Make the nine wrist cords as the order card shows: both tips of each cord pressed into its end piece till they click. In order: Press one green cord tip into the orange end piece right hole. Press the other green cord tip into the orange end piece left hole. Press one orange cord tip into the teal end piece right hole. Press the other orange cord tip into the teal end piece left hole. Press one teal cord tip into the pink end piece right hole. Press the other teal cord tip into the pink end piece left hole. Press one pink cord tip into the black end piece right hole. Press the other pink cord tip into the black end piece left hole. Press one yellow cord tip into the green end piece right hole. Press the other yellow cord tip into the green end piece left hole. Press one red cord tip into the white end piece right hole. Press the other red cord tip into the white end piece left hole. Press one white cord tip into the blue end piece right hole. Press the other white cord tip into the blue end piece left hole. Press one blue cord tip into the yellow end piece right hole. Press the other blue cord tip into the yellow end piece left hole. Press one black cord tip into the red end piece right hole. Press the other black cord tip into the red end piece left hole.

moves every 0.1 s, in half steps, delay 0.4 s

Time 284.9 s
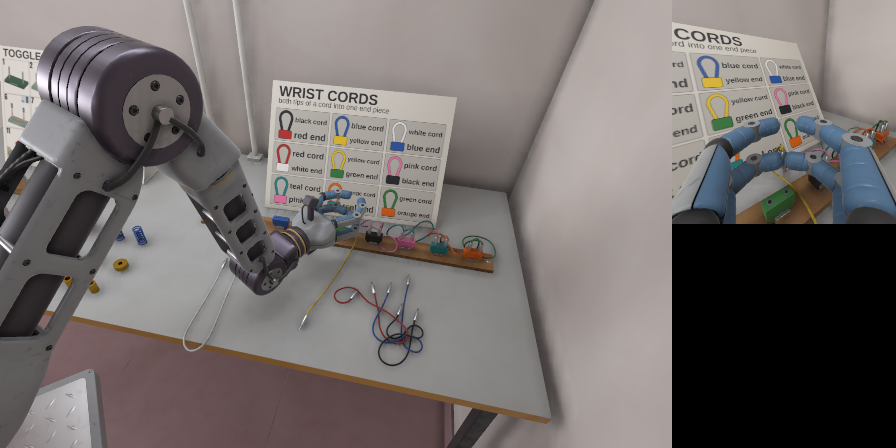C542 R516628409568500573573500432016t518489641i518521644m482508631r482491631e455539337

R499512496
R499524492500498498500
R499528494
R500522498
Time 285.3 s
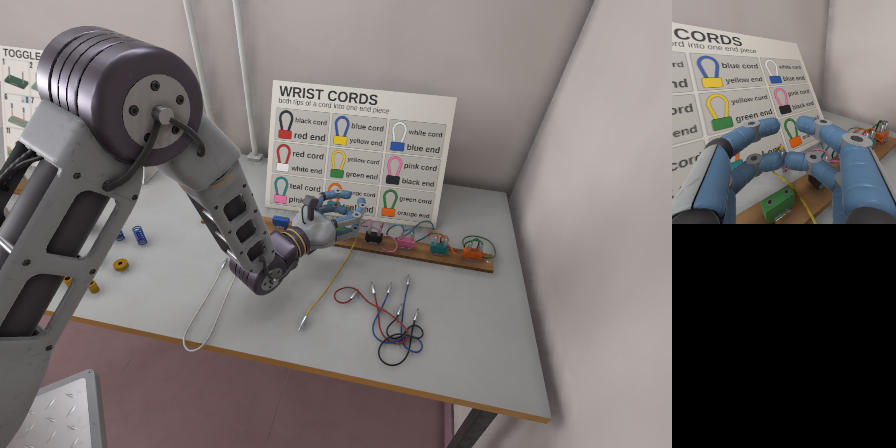C542 R516628409568500573573500432016t518489641i518521644m482508631r482491631e455539337

R500518500
R500518500
R500516500
R500512500
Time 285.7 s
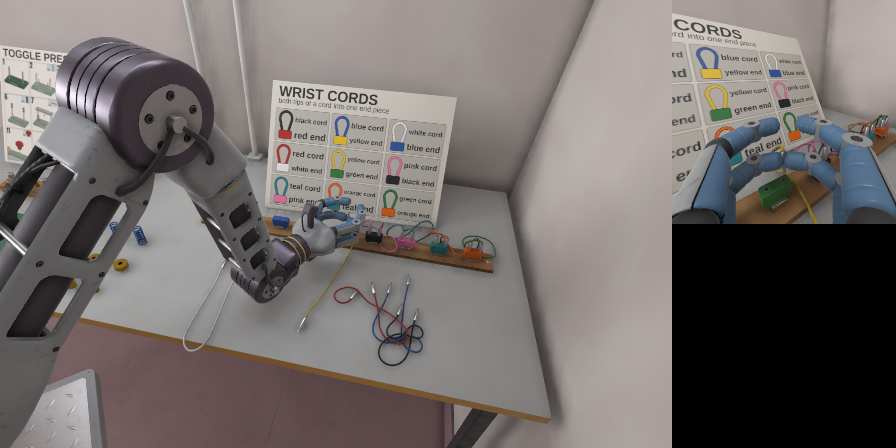C542 R516632408567500574574500433016t518489641i518521644m482508631r482491631e457542338

R500510498
hold
hold
R500512500
